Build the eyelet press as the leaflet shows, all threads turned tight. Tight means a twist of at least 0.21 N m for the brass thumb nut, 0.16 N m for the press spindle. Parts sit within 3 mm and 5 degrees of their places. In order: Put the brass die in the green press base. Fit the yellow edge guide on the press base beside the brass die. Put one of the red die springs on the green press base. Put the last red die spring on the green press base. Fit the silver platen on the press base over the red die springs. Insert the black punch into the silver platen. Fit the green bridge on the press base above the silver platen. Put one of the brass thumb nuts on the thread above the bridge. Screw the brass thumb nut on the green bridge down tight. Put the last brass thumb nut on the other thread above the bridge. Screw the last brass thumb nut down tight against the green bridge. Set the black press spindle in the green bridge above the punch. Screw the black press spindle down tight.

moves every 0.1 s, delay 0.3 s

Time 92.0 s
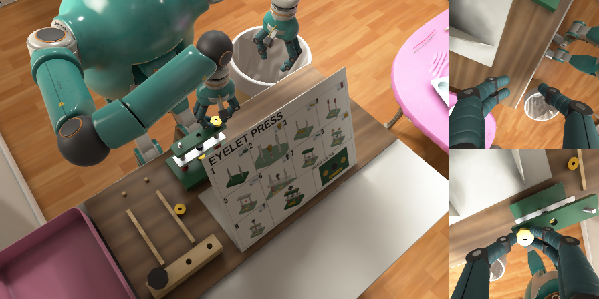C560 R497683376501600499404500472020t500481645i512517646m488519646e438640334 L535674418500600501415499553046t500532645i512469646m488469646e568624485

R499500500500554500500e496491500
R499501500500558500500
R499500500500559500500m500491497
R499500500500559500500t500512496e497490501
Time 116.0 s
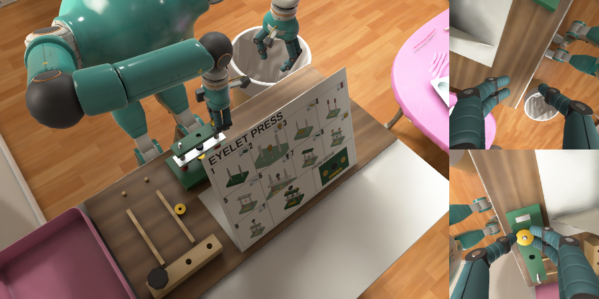C560 R497684376500600499530499405020t500481645i512517646m488518646e432617340 L535674418500600501415499553046t500532645i512469646m488469646e568624485

R500500500500532499500
hold
R500500500500502500500
hold
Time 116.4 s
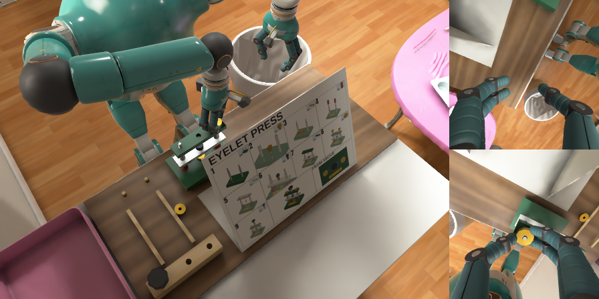C560 R497684376500600500451500413020t500480645i512517646m488518646e432612343 L535674418500600501415499553046t500532645i512469646m488469646e568624485

hold
R499500500500498500500t500507498i500495498m500494498
R499500500500492500500t500502499i500498499m500498499e500498501
R499500501499473500500t500499500i500501500m500501500
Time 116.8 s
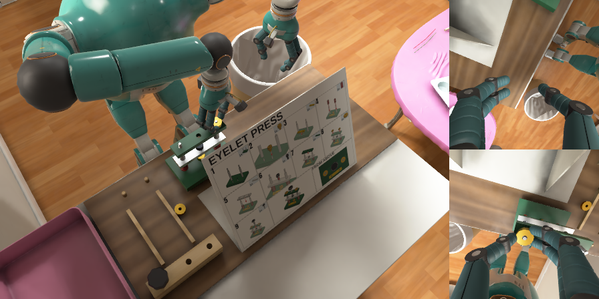C560 R497684376501600500442500418020t500480645i512517646m488518646e431611344 L535674418500600501415499553046t500532645i512469646m488469646e568624485

R499499501499454500500t500498500i500502500m500502500
R499499500500445500500t500497500i500503500m500503500e501514492
R499500500500443500500t500496500i500503500m500504500
R500500500500443500500t500496500i500506500m500504500e502513493
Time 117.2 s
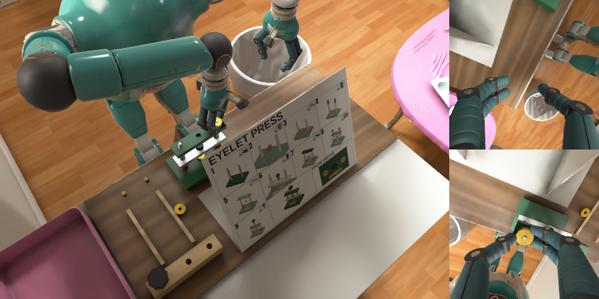C560 R497684376501600499468499405023t500479645i512518646m488520646e432613342 L535674418500600500415499553046t500532645i512469646m488469646e568624485

R500500500500444501500i500506500m500504500
R500500500500443501500i500504500
R500501499500443500500i500501500e500512494
R500500499500443500500
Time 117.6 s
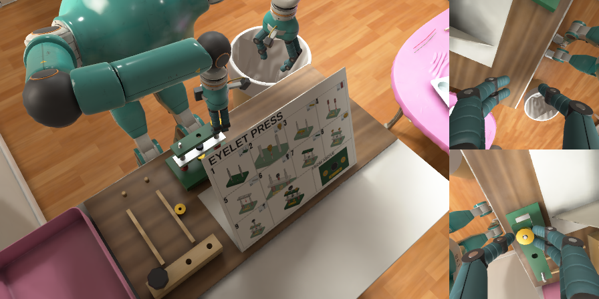C560 R496684376501600499541499409030t500475645i512522647m488523646e432617340 L535674418500600500415499553046t500532645i512469646m488469646e568624485

R500500500500444500500
R500500500500444500500e502509497
R500500499500443500500
R500500499499443500500
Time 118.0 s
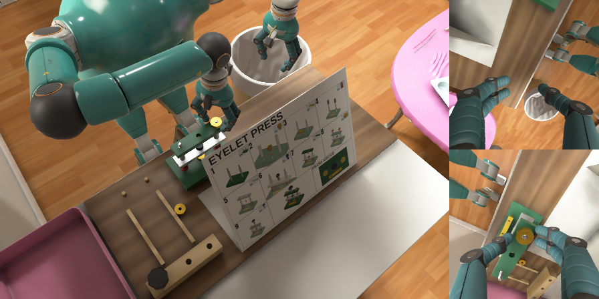C560 R496684376501600499596499472035t500474645i512526647m488525646e433623337 L535674418500600501415499553046t500532645i512469646m488469646e568624485

R500500500499443500500e502510497
R500500500500444501500
R501500500500444501500
R501500500500443500500e503510498
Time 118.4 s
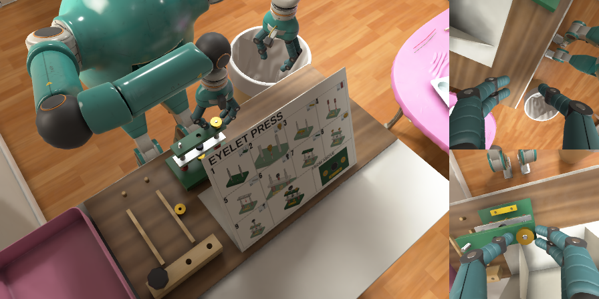C560 R496684376501600499584500554035t500474645i512526647m488525646e434628336 L535674418500600500415499553046t500532645i512469646m488469646e568624485

R501500500500444500500
R500500500500443500500
R500501500500443500500e501509498
R501500500500444500500
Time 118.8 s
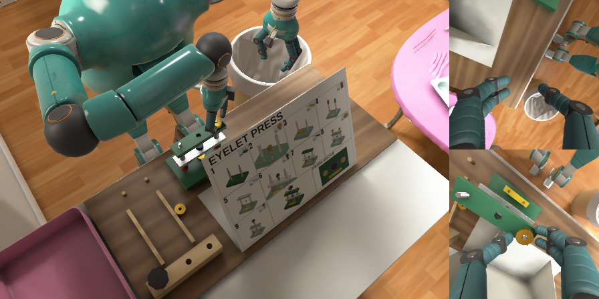C560 R497684376501600499503501600035t500474645i512526647m488525646e435634334 L535674418500600500415499553046t500532645i512469646m488469646e568624485

R501500500499443500500
R500500501499443500500e503506500
R500500501500444500500
R500500501500443500500
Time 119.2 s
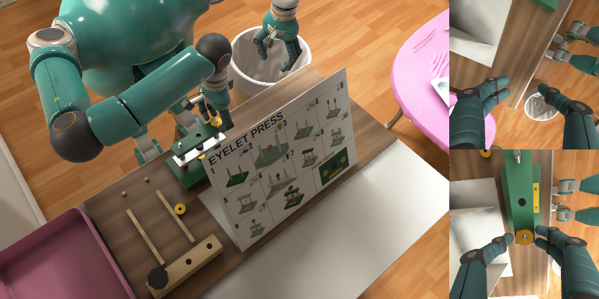C560 R497684376501600500434501575035t500474645i512526647m488525646e436637334 L535674418500600501415499553046t500532645i512469646m488469646e568624485

R500501500500447500500
R500500500500467500500
hold
hold
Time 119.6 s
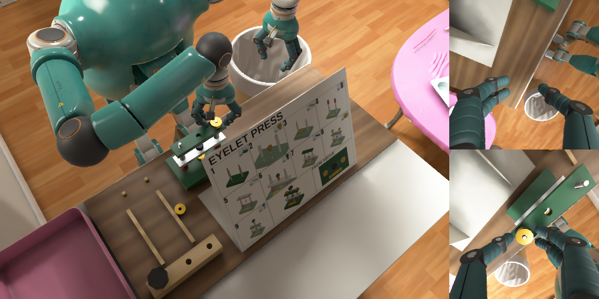C560 R497684376501600499401501488035t500474645i512526647m488525646e438642334 L535674418500600501415499553046t500532645i512469646m488469646e568624485

hold
R500500500500501500500t500505500i500495500m500496500
R500500500499502500500e499496500
R500500500499503500500t500505500i500495500m500496500e500494501
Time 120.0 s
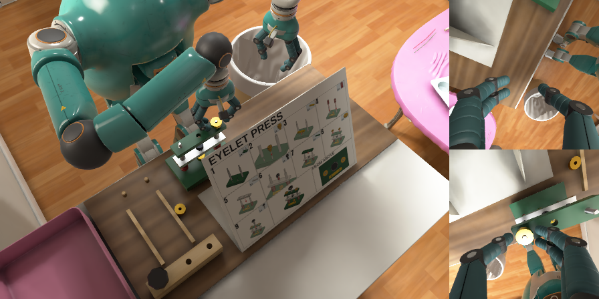C560 R497684376501600499405501470035t500474645i512526647m488525646e438643334 L535674418500600501415499553046t500532645i512469646m488469646e568624485

R500500500500504500500t500505500i500495500m500496500
R500500499500509500500t500505500i500495500m500496500
R500500499500517500500t500499500i500495500m500496500
R500500499500533500500t500499500i500500499m500496500
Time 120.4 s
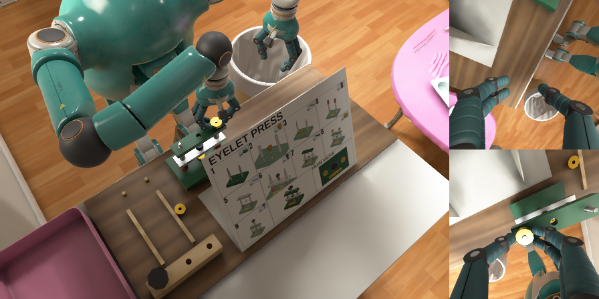C560 R497684376501600498404500473026t500479645i512521647m488522646e438641334 L535674418500600501415499553046t500532645i512469646m488469646e568624485

R500500499501547500500t500501499i500499499m500501500
R500500500501552500500t500508498i500496499m500498499e496491500
R500500500500554500500t500512496i500492498m500495498
R499500500500554500500m500493497
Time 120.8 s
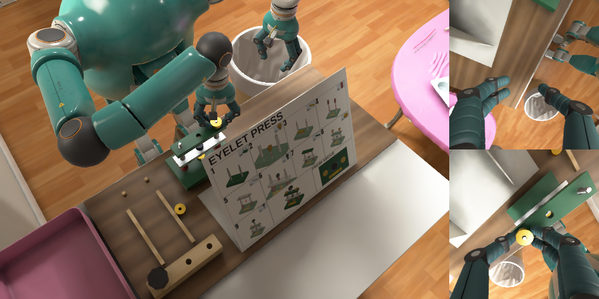C560 R497684376501600499402501521024t500478646i512519646m488519647e437640334 L535674418500600500415499553046t500532645i512469646m488469646e568624485

R499500500500553500500m500492497
R500500500500553500500m500492498e497490501
R500500500500554500500
R500500500500554500500
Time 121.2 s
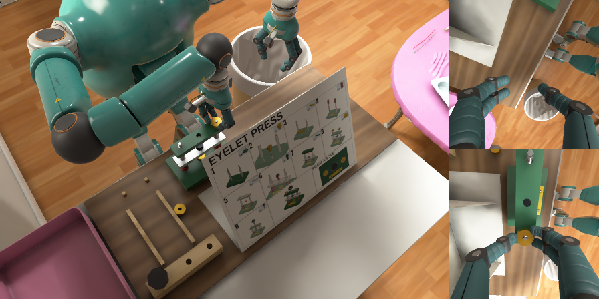C560 R497684375500600499448501585020t500481645i512517646m488519646e436637334 L535674418500600501415499553046t500532645i512469646m488469646e568625485

R500500500500554500500e496490501
R500500500500554499500
R500500500500554499500t500510496m500491497
R500500500500554500500t500512496i500493498m500490497e497488503
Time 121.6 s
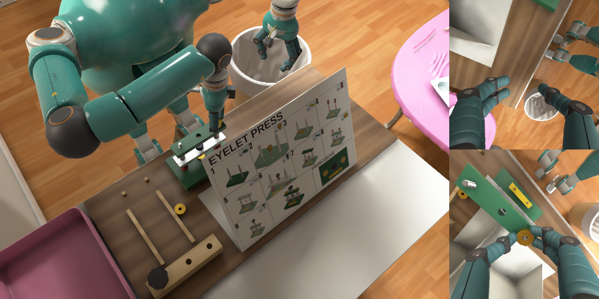C560 R496684375500600499517501599020t500481645i512517646m488519646e435634334 L535674418500600501415499553046t500532645i512469646m488469646e568624485

R500500500500554500500t500513495i500492497
R500500500500554500500i500491497m500489496
R500500500500554500500e497489503
R500500500500555500500
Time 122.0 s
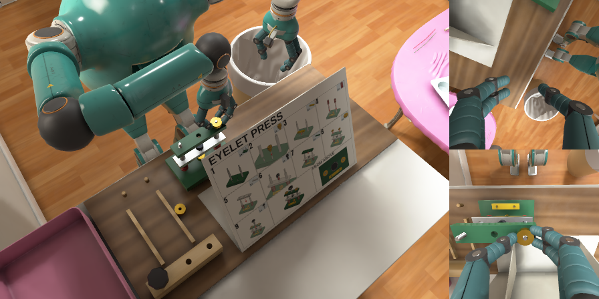C560 R496684376501600499583500555020t500481645i512517646m488519646e434629335 L535674418500600501415499553046t500532645i512469646m488469646e568624485

R500500500500554500500
R500500499500554499500e497488504
R500500499500554499500
R500500499500554500500e498487506
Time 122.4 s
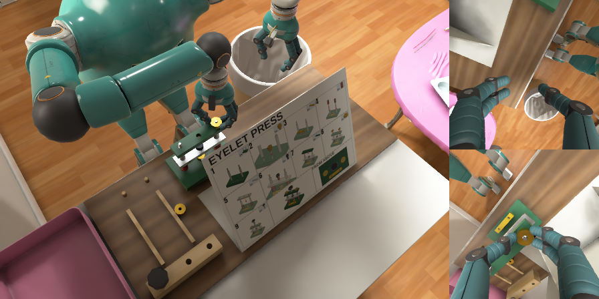C560 R496684376501600499594499467020t500481645i512517646m488519646e433623337 L535674418500600500415499553046t500532645i512469646m488469646e568624485

R500500499500553500500
R499500499500545500500
R499500499500534500500
R499500499500519500500
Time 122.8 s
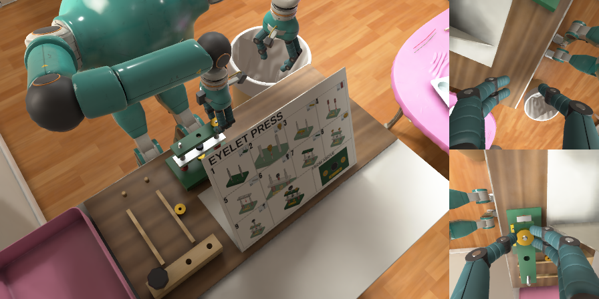C560 R497684376501600499541498409020t500481645i512517646m488519646e432618340 L535674418500600501415499553046t500532645i512469646m488469646e568624485

hold
hold
R499500500500501500500t500516494i500490497m500487496
R499500500500505500500t500524490i500484494m500481493
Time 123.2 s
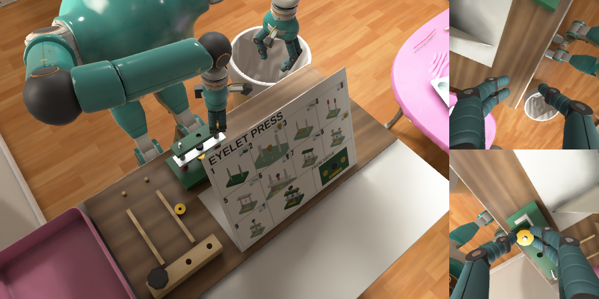C560 R497684376501600499509499400020t500481645i512517646m488519646e432616341 L535674418500600500415499553046t500532645i512469646m488469646e568624485

R499500499500515501500t500525488i500483493m500480492e500493504
R499500499500524501500i500483493
R499500499500529500500
R499500499500531500500
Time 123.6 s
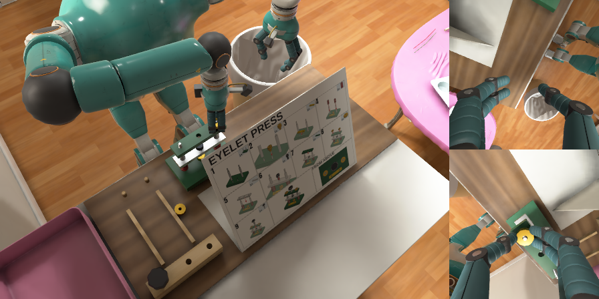C560 R497684376501600499502499400019t500481645i512516646m488518646e432616341 L535674418500600501415499553046t500532645i512469646m488469646e568624485

R499500499500531500500
R499499499500529500500
R499499499500518500500e499493504
hold
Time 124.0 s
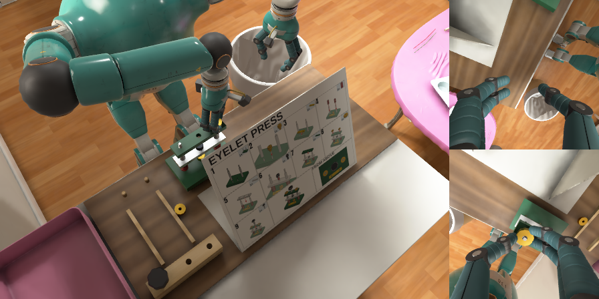C560 R497684376501600499454500411019t500481645i512516646m488518646e432612343 L535674418500600501415499553046t500532645i512469646m488469646e568624485

hold
hold
R499499500500498501500t500513495i500492497m500489496
R499499500500493501500t500501500i500499500m500499500
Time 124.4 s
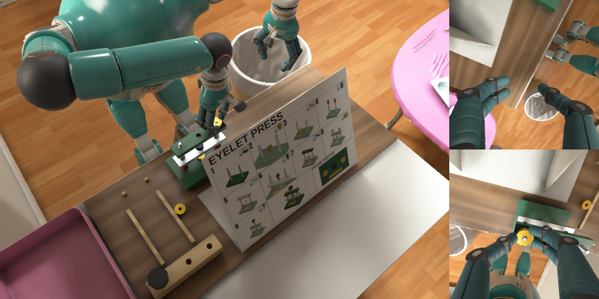C560 R497684376501600499440500420018t500481645i512515646m488518646e431610344 L535674418500600500415499553046t500532645i512469646m488469646e568624485

R498499501500476501500t500499500i500501500m500501500
R498499501500458500500t500498500i500503500m500503500
R498500501500450500500t500497499i500503499m500504499e500511493
R499500501500449500500t500496499i500506499m500505500
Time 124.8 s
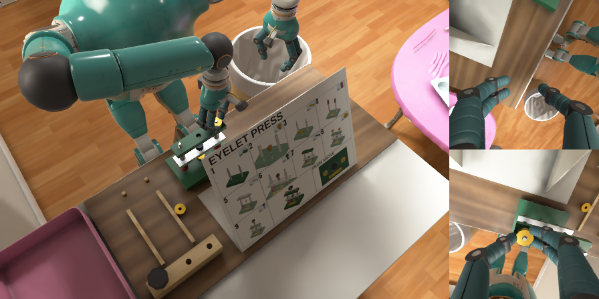C560 R497684376500600499454499411022t500479646i512517647m488519646e432612343 L535674418500600501415499553046t500532645i512469646m488469646e568624485

R500500501500448500500t500495500i500507500
R500501500500448500500t500497500e502511495
R499500500500449501500i500502500
R499500500500453500500m500501500
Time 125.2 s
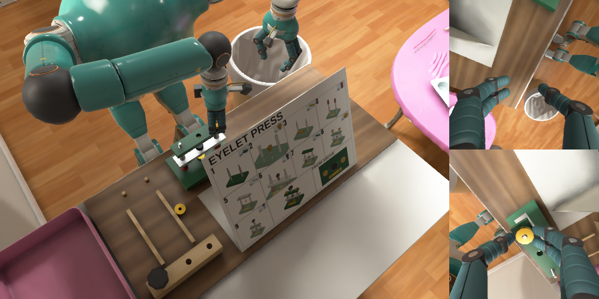C560 R497684376501600499530499405032t500475645i512523646m488524646e432617340 L535674418500600501415499553046t500532645i512469646m488469646e568624485

R500500500500471500500
R500500500500489500500
hold
hold
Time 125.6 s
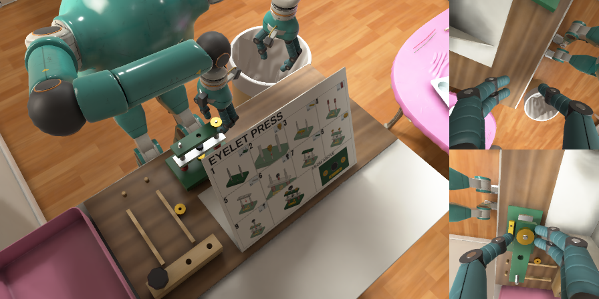C560 R496684376501600499579499439034t500474645i512525646m488525646e432621338 L535674418500600500415499553046t500532645i512469646m488469646e568624485

R500501499500502500500t500503500i500497500m500497500
R500501499500503500500t500504500i500496500m500496500
R500500499500503500500m500496500
R500500500500504500500t500504500i500496500m500496500
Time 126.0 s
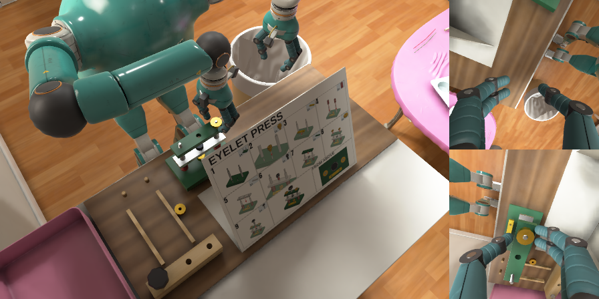C560 R496684376501600499581499442034t500474645i512525646m488525646e432622338 L535674418500600500415499553046t500532645i512469646m488469646e568624485

R500500500500509500500t500504500i500496500m500496500
R500500500500514500500m500496500
R500500500500512500500t500501500i500500501m500496500e500494503
R500500500500509500500t500499500i500501500m500496500
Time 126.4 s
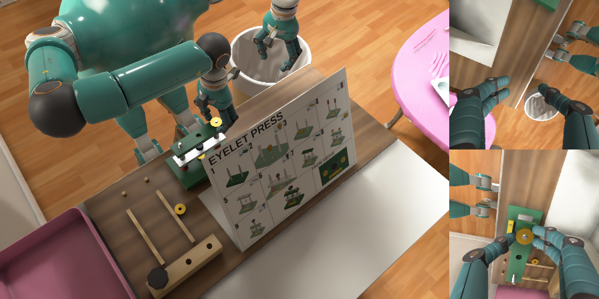C560 R496684376501600499576499435024t500479645i512520646m488520646e432621338 L535674418500600501415499553046t500532645i512469646m488469646e568624485

R500500500500517500500t500504499i500497499m500498499
R500500500500527500500t500513495i500489496m500492497
R501500501500532500500t500515494i500488496m500491496
R501500501500530500500t500516494i500488496m500489496
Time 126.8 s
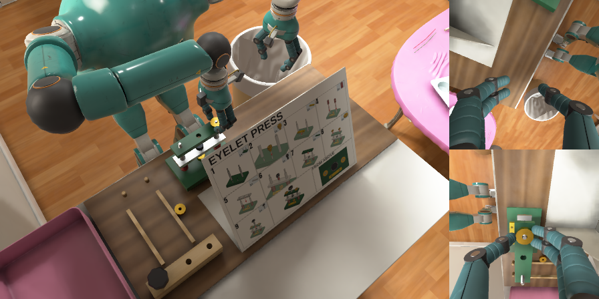C560 R496684376501600499560499420023t500479645i512520646m488517647e432619339 L535674418500600501415499553046t500532645i512469646m488469646e568624485

R501499500500519500500t500518493i500487496m500487496e499493504
Rt500520492i500485495m500486495
Rt500523490i500483494m500484494
Rt500523489i500482493m500483493
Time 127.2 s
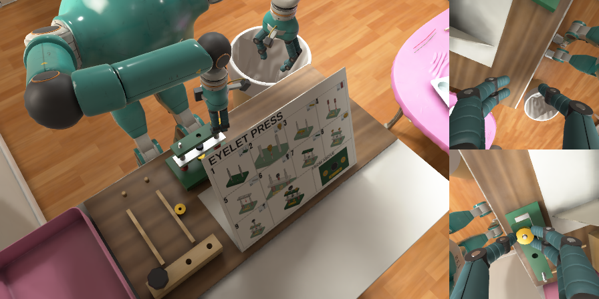C560 R496684376500600499525499403020t500481645i512518646m488517646e432617340 L535674418500600501415499553046t500532645i512469646m488469646e568624485

R502500500500503500500
R502500500500514500500
R502499500500523499500
R502499500500517499500
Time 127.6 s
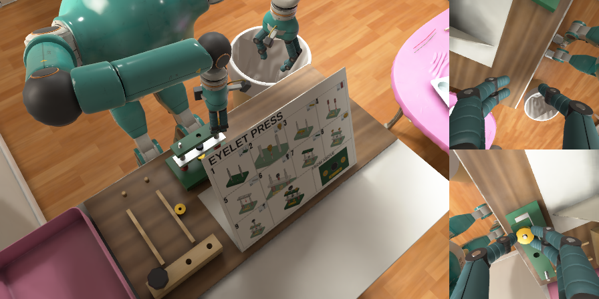C560 R496684376500600499524499403019t500481645i512518646m488516646e432617340 L535674418500600500415499553046t500532645i512469646m488469646e568624485

hold
R502499499501502500500
hold
hold
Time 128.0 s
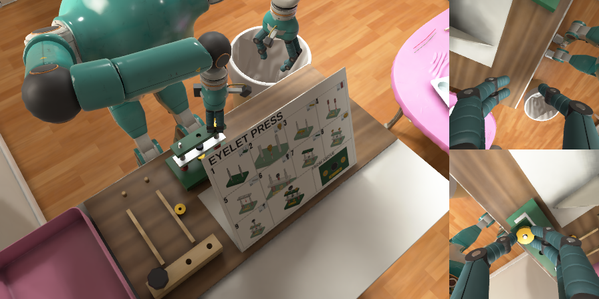C560 R496684376500600499502499400019t500481645i512518646m488516646e432615341 L535674418500600500415499553046t500532645i512469646m488469646e568624485

Rt500518493i500486495m500487495
Rt500506498i500495499m500496499
R502498500t500499500i500501500m500501500
R502496500t500498500i500502500m500502500
R502491500t500498500i500503500m500503500
R500485499t500497500i500504500m500503500
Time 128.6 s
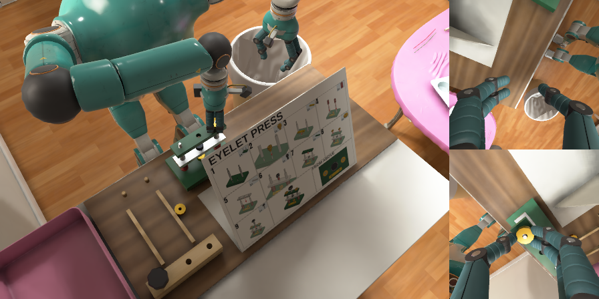C560 R496684376500600499501499400021t500480645i512519646m488517646e432616341 L535674418500600501415499553046t500532645i512469646m488469646e568624485

R493482495500494500500t500494500i500507500m500508500
R484483490500486500500t500494500
R470489480500473500500m500506500e467501486
R459497471500461500500e454509480
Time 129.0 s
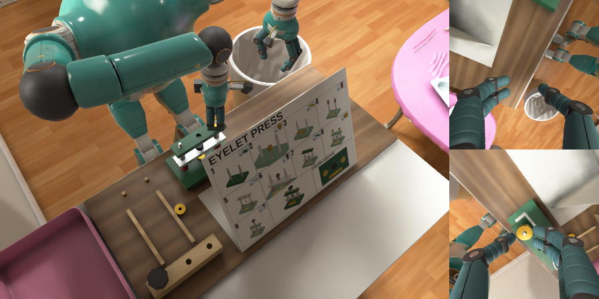C560 R496679376500600499502499400028t500477645i512522646m488521646e431614341 L535674418500600500415499553046t500532645i512469646m488469646e568624485

R458504465500455500500t500499500e451517479
R463509461500453500500i500501500e454521482
R474515455500453500500e462522486
R485522451500453501500
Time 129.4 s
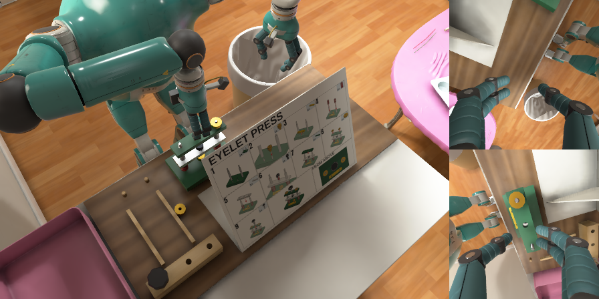C560 R482676366501600499546499411038t500472645i512527646m488527646e417615336 L535674418500600501415499553046t500532645i512469646m488469646e568624485

R494528451500453501500
R500533455500454500500
R502541463499455500500e497523493
R502546472499457500500e500522494
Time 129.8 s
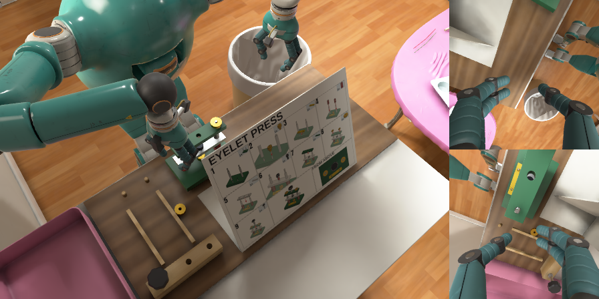C560 R471684346501600500593499463039t500471645i512528646m488528647e400625329 L535674418500600500415499553046t500532645i512469646m488469646e568624485

R501546483499462500500e503521495
R501542491500469499500
R500532496500476499500
R500521499499484500500
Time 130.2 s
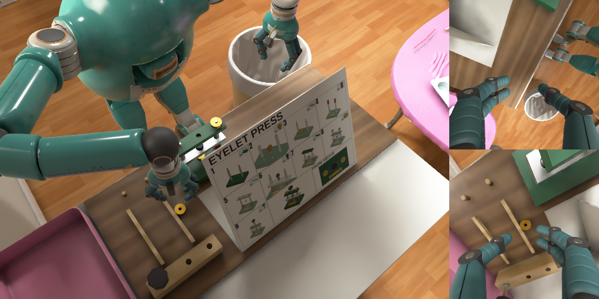C560 R472702331500600500596500527039t500471645i512528646m488528647e398636326 L535674418500600500415499553046t500532645i512469646m488469646e568624485

R500512501499492500500
hold
hold
R500499500500500500500
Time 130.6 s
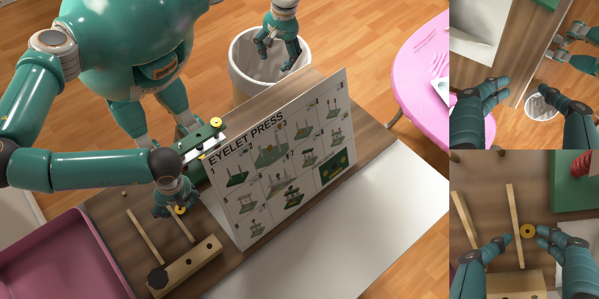C560 R472715329500600500583500556039t500471645i512528646m488528647e399643324 L535674418500600500415499553046t500532645i512469646m488469646e568625485

hold
R500500500
R500502500
R499504500
R498506500
R498506500
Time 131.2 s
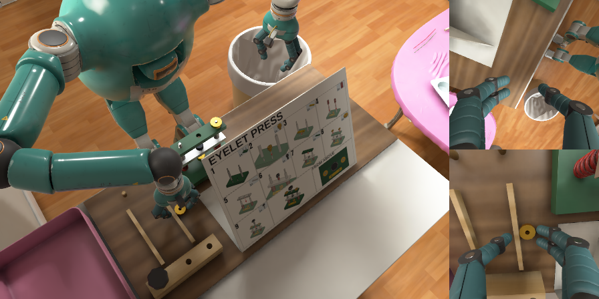C560 R472715330500600499582500557039t500471645i512528646m488528647e399644324 L535674418500600501415499553046t500532645i512469646m488469646e568625485

R499506500
R500504500
hold
hold
